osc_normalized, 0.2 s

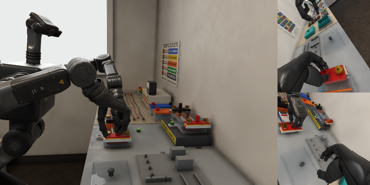R 409 -433 192, 0 0 -100, 87 50 0, 33, tips 15 22 124, 24 70 125, 7 71 125, -10 40 66, -21 39 59. L 431 -165 98, 0 0 -100, -26 97 0, 11, tips 15 -33 125, 24 -58 126, 6 -60 125, -9 -40 63, -22 -40 57. Base. Camera 405 -1056 442, 13 97 -19, 99 -13 3

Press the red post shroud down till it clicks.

[0.000, 0.000, 0.000, 0.000, 0.000, 0.000, 0.31, 0.000, 0.000, 0.000, 0.000, 0.000, 0.000, 0.000, 0.000, 0.000, 0.000, 0.000, 0.000, 0.000, 0.000, 0.000, 0.001, 0.001, 0.012, 0.000, 0.000, 0.000, 1.00, 0.000, 0.000, 0.000, 0.000, 0.000, 0.000, 0.000, 0.000, 0.000, -0.003, -0.003, -0.007, 0.000, 0.000, 0.000, 0.000, 0.000, 0.000]
